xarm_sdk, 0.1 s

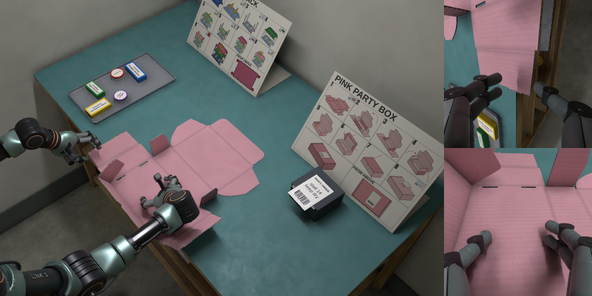R 555 18 22, 7 77 -64, 100 -2 9, 76, tips 0 -47 146, 12 46 147, -12 46 147. L 470 273 36, 59 -4 -81, -80 4 -59, 45, tips 0 32 146, 12 -31 146, -12 -31 147. Base. Camera 211 -714 1231, 40 48 -79, 77 -64 0
right.set_servo_cartesian([554.9, 17.7, 21.6, 172.1, -49.8, 94.8])
right.set_gripper_position(514)
right.move_thumb(0.0, -47.2, 145.6)
right.move_index(11.5, 46.2, 146.5)
right.move_middle(-11.5, 46.0, 146.7)
left.set_servo_cartesian([469.9, 272.9, 36.1, -143.7, -0.6, -93.2])
left.set_gripper_position(306)
left.move_thumb(0.0, 31.8, 145.6)
left.move_index(11.5, -30.6, 146.3)
left.move_middle(-11.5, -30.7, 146.6)
base.move(0.0, 0.0, 0.0)

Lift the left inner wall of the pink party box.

right.set_servo_cartesian([552.6, 18.8, 10.9, 173.1, -49.3, 94.1])
right.set_gripper_position(541)
right.move_thumb(0.0, -49.0, 145.8)
right.move_index(11.5, 46.3, 146.1)
right.move_middle(-11.5, 49.7, 147.4)
left.set_servo_cartesian([481.6, 275.1, 14.2, -143.7, -0.6, -93.2])
left.set_gripper_position(308)
left.move_thumb(0.0, 32.1, 145.7)
left.move_index(11.5, -30.9, 146.1)
left.move_middle(-11.5, -31.1, 146.9)
base.move(0.0, 0.1, 0.0)
